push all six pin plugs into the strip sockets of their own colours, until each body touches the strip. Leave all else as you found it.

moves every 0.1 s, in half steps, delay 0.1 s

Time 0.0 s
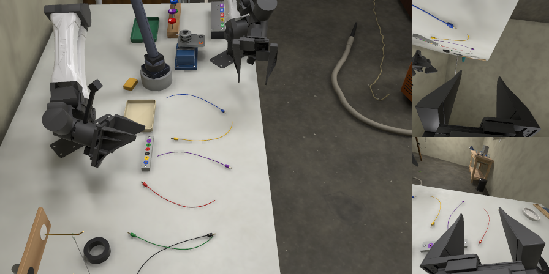C546 R456687439595519477488454412075 L528699500483540410598502482075

hold
R499496497499500506500
R501488494498500514500
R502482492497498525500
R502488492498496532500
R501498494497494539500
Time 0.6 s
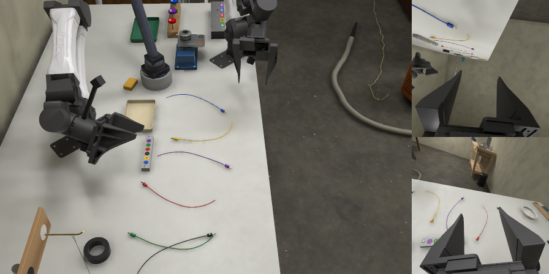C546 R456685437592532477495452413075 L528699500483540410598502482075

R502510492498494541500
R502520487500494542500
R502526486500494542500
R502532483498496541500
R502534481496496540500
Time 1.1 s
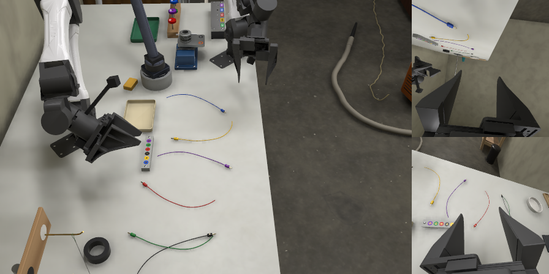C546 R456689434577560480514452413075 L528699500483540410598502482075

R501536480498496541500
R501536479498496541500
R501538480498498541500
R499540484498496541500
R500540487497496539500
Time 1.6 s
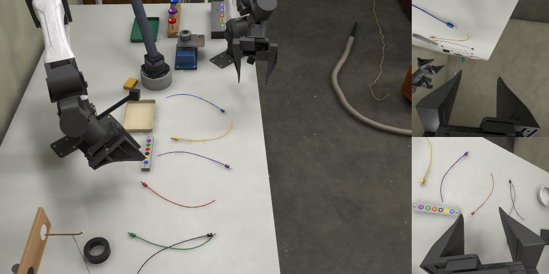C546 R456698429554582480531458415075 L528699500483540410598502482075

R501536485497496534500
R502532492498498523500
R498528499499500515500
R498520504490476515500
R499512502475436524500
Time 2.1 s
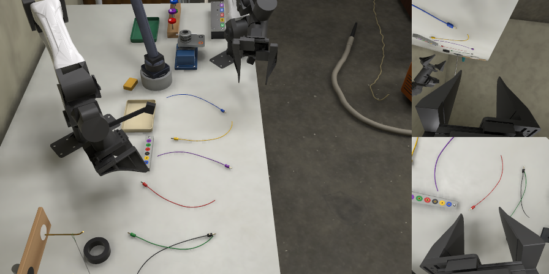C546 R456705428539590480544463418075 L528699500483540410598502482075

R498506499465406532500
R498500499461394535500
R497500501463392536500
R497500501466390535500
R498502499468390534500
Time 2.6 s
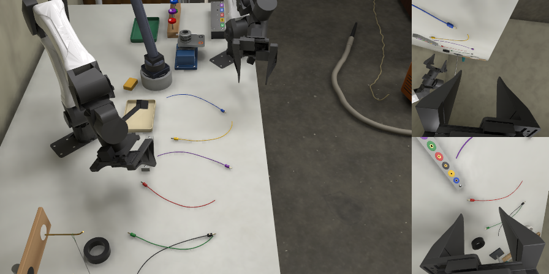C546 R456706428531593481592466481075 L528699500483540410598502482075

R499502497470388534500
R499500497473388534500
R498498499476388533500
R500498500482414524500
R500498500489452515500
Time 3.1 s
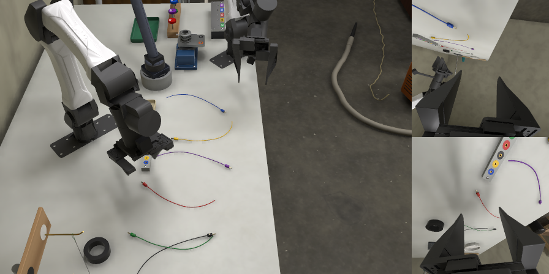C546 R456706428521596484570497572075 L528699500483540410598502482075

hold
hold
R501502498500500500460
R501518498503502499460
R503538499503504499460
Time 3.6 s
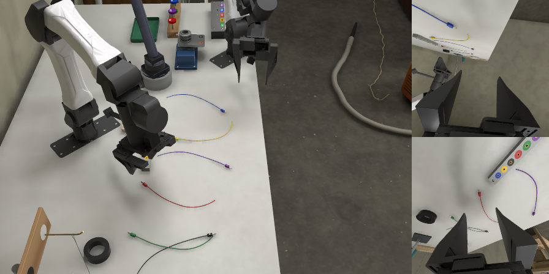C546 R456707428520597483565500576051 L528699500483540410598502482075

R502558501503504499479
R501564503502504501500
R502554501500504500500
R500540500
R498524499
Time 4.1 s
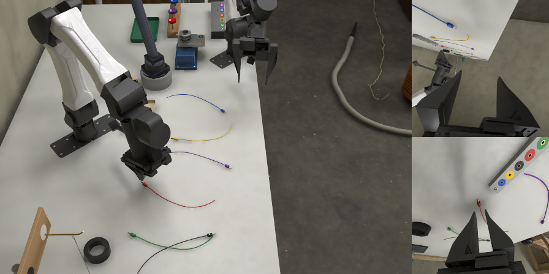C546 R456719428520596483567499574019 L528699500483540410598502482075

hold
hold
hold
R498512499501502503500
R496520498501504503500
R496522498499506502500
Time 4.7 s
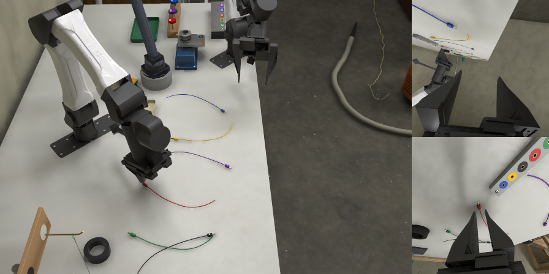C546 R456721428520597483568499574019 L528699500483540410598502482075

R498518499499504502500
R497514496
R498514499
R497514501
R496512500
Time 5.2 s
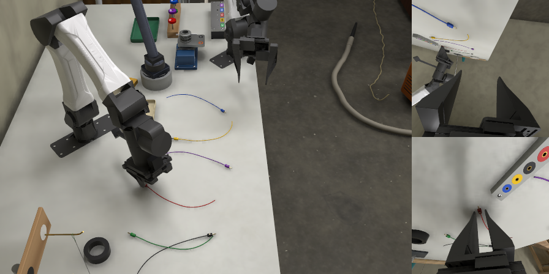C546 R456724428519597483569499572019 L528699500483540410598502482075

R497512501
R497512501
R496514498
hold
hold
R497514501499502502480
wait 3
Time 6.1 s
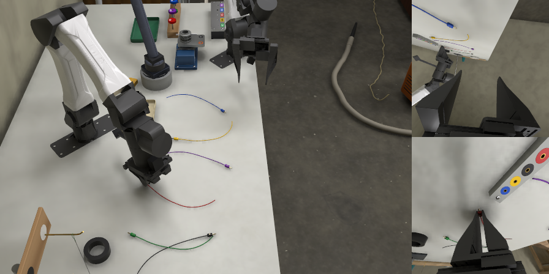C546 R457725428520597483569498572007 L528699500483540410598502482075

hold
hold
R497476496497496501500
R504438497497490501500
R509408500496488500500
R517402502495488497500
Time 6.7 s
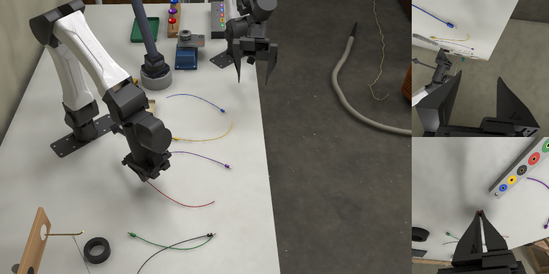C546 R457716429519597484566499575006 L528699500483540410598502482075

R520410510496486498500
R521422512500486500500
R526434515502488501500
R532444517502488501500
R535452519502488501500
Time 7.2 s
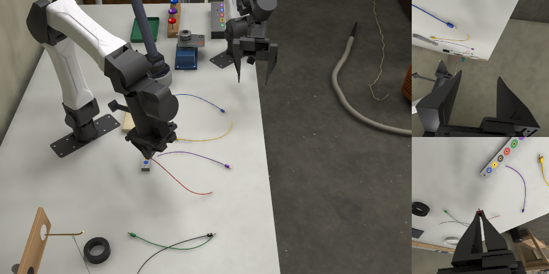C546 R463699432522597486558499581006 L528699500483540410598502482075

R537458520502486501500
R541462522500488500500
R542468523500488500500
R543474525500488500500
R545478526500486500500
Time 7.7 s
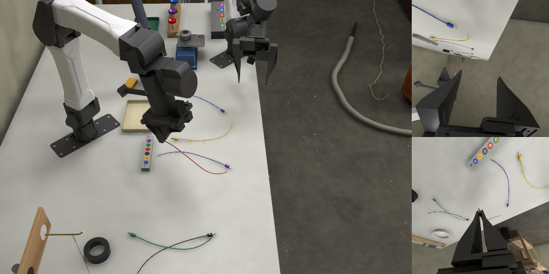C546 R472691437523597488549499587006 L528699500483540410598502482075

R547482527500486500500
R549486528502486501500
R548490530502488501500
R548494530500488500500
R547498531500488500500
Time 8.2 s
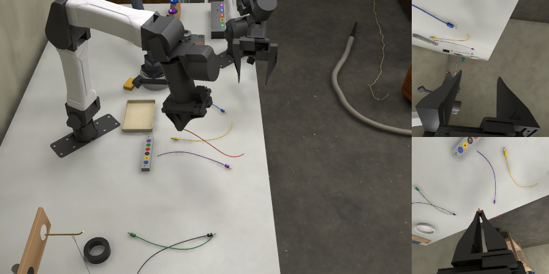C546 R482688442524597491540498591006 L528699500483540410598502482075

R547502531500486500500
R546508529500486500500
R545510526501486498500
R543514525501486498500
R540518523499486497500
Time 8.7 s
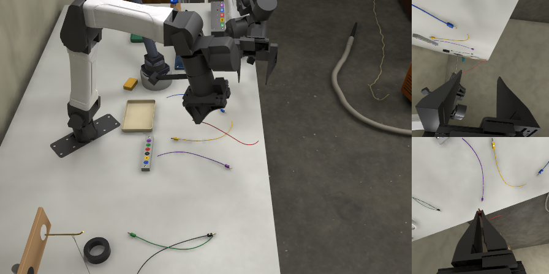C546 R493689450526596495529497596006 L528699500483540410598502482075

R533526524500486500500
R525532526502486501500
R519540525501486503500
R515544525500486500500
R509548522501486498500
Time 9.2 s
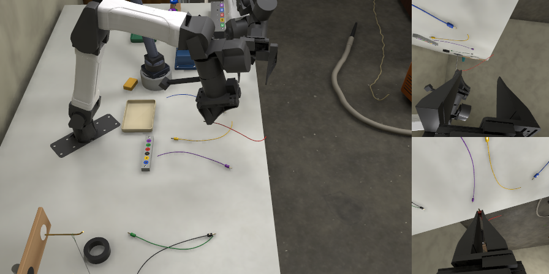C546 R499697455526596498518497598006 L528699500483540410598502482075

R504554520501486498500
R494562517501486498500
R487568518501486498500
R478574514501488498500
R473576509501490498500
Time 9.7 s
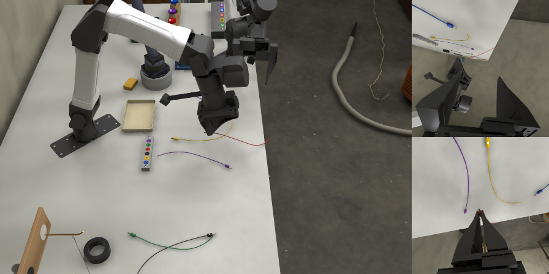C546 R497712459527596501508496600006 L528699500483540410598502482075

R473566505
R476554504
R483538503500498500500
R490526502
R497516501
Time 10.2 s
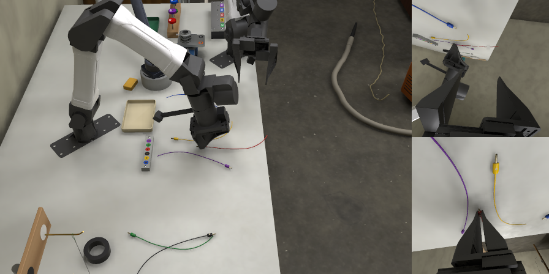C546 R493724460527596502506497600006 L528699500483540410598502482075

R498512499
hold
hold
R500500500500500500500
hold
hold
hold
R500500500
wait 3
R500500500500500500527 L500500500497516465500
R500496500 L500500500492532429500
R500484496499498502500 L500500500490542404500
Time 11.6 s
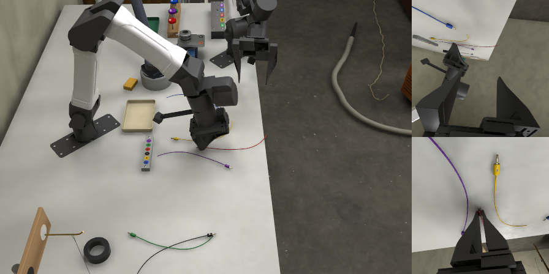C546 R493724460527596501506497600019 L528699500483540410598496480075

R499468488496498500500 L502500501490544396500
R498456477492496498500 L501502503493546390500
R492450461489494499500 L501504503495548389500
R487452443488494501500 L501504503496548392500
R483456430488496501500 L501504503498550393500
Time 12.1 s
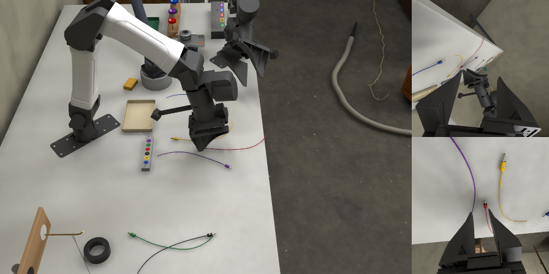C546 R491717454526596497503503600033 L529699500488547413541422452075

R480462417488496501500 L501504503500552394500
R477466409487494500500 L499502502504552400500
R475472399487494500500 L498488499506538427500
R471478393488494501500 L495476497511520459500
R469478388488496501500 L488472497515508474500
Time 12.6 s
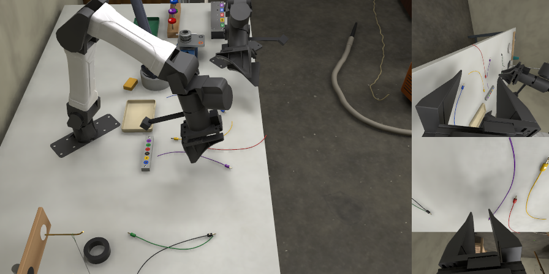C546 R486710434525596489499512599033 L529698500495555417461422451075

R471478384488496503500 L483478498521506475500
R470480386489494504500 L476490500524504474500
R470482386490494502500 L472498498526504473500
R467482389490494502500 L464506496526504473500
R469482394488496503500 L462508495526504473500
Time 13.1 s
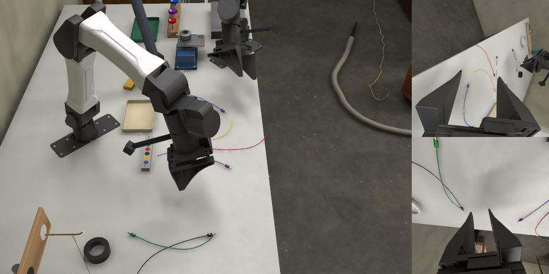C546 R479705407525595480494522597033 L523695499504570428444442441075

R472482402488496503500 L460510496525506472500
R473484409488494503500 L460512496525506472500
R477488418488494503500 L459514498525504472500
R482490427488496501500 L461518497525504472500
R486492442488496501500 L466520497525504472500
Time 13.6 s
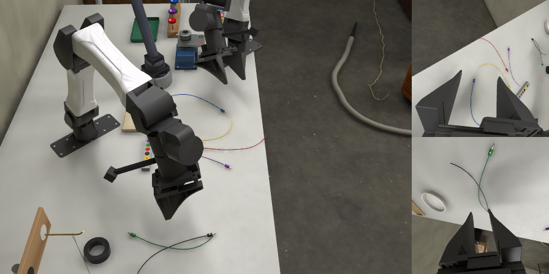C546 R474701387524593472490531595033 L515698498517580442432467434075

R489494457490496502500 L472522498525506472500
R494496475 L479524499521504475500
R499498484 L485526499519504478500
R498500490497500501500 L491526500511502485500
L496522503506500492500
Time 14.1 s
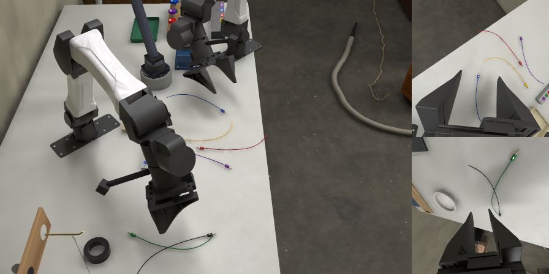C546 R472700379524591468488536592033 L509705498533584457425496434075

L499512502
L501506503501500498500
hold
L502504501
hold
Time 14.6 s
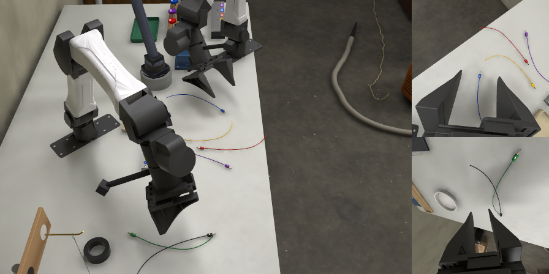C546 R472700378524591467488537592033 L508706498535584459425498433075

L497504501500500500460
L496516500498500499460
L494532499496498498460
L498550499496494498479
L505558498498492499500
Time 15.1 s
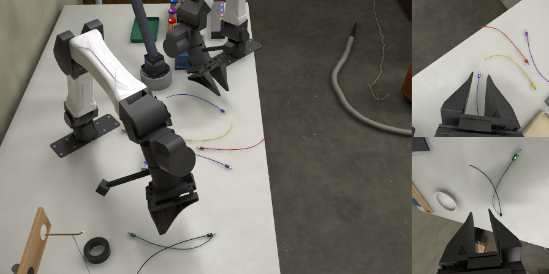C546 R472700378524591467488537592033 L507710498535583458426497433020

L507554499
L503540499500496500500
L503524499
hold
hold
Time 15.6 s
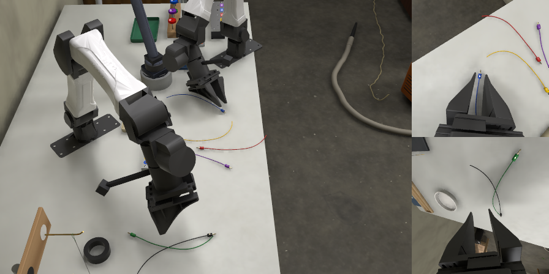C546 R472700378524591467488537592033 L508719498536583458428497430020

hold
L503510504
L500518504504498502500
L501522503
L498520504
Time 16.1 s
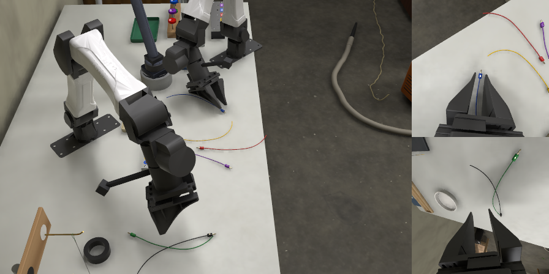C546 R472700378524591467488537592033 L507722498536584460429497430020

L501516503
L504512502
L499512502
L499512502
L502512501502500501500
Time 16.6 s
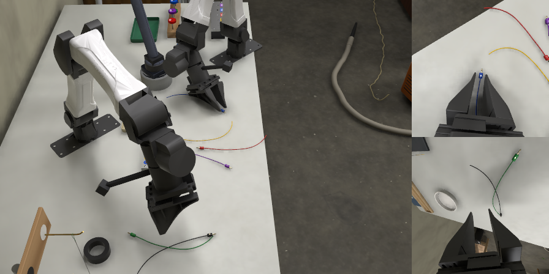C546 R472700378524591467488537592033 L508724498536584460429497430020

L499512502
hold
hold
L501510503502500501490
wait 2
L501510503
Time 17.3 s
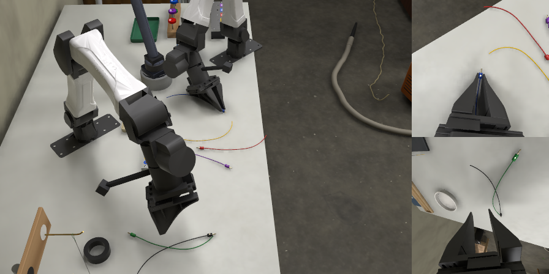C546 R472700378524591467488537592033 L507725498536584459429496430009

hold
hold
hold
L501510503502500501491
hold
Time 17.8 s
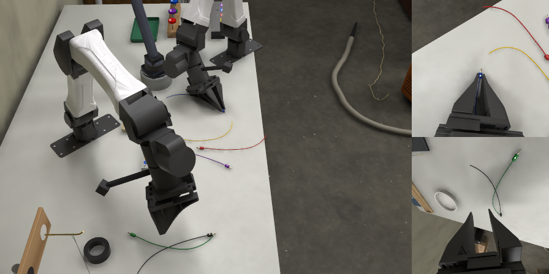C546 R472700378524591467488537592033 L507725498536584459429496430007

hold
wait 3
L497486501505496509500
L494464495507492519500
L487448485509488528500
L480446477510486534500
